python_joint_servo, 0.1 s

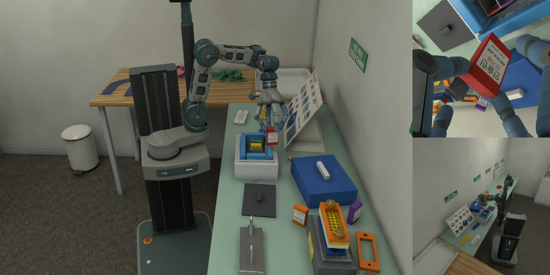R joints -104 15 6 105 60 58 -49, 209 454 1077, 46 -5 -88, 12 99 0, 43, tips 0 -31 157, 65 0 161, 0 31 157, -70 0 160. Torso joints 592. Base. Camera 1384 -17 1789, -85 14 -52, 19 98 -5
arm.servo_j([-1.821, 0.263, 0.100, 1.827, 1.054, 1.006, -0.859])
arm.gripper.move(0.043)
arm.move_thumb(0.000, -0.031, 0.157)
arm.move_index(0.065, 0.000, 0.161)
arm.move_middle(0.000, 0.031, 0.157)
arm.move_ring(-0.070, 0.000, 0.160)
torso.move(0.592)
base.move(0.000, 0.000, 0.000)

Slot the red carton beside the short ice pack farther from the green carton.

arm.servo_j([-1.852, 0.250, 0.062, 1.922, 1.121, 1.017, -0.770])
arm.gripper.move(0.028)
arm.move_thumb(0.000, -0.022, 0.155)
arm.move_index(0.066, 0.000, 0.161)
arm.move_middle(0.000, 0.017, 0.152)
